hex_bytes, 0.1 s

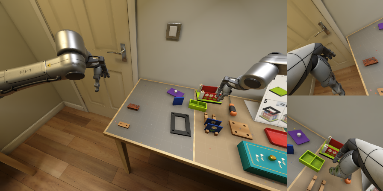R 415 428 478, -11 99 3, 32 1 95, 7, tips 16 34 134, 17 67 136, 7 47 80, -11 44 71. L -203 326 479, 0 100 0, -7 0 -100, 104, tips 9 10 133, 25 -112 135, 7 -113 135, -11 -113 131. Camera 565, 0 66 75, 100 0 0

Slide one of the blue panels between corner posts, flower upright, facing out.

8086DA8097F184C800EE2800800800800800800800800800800800800801800800800800800000800800800800800800800800800800800800
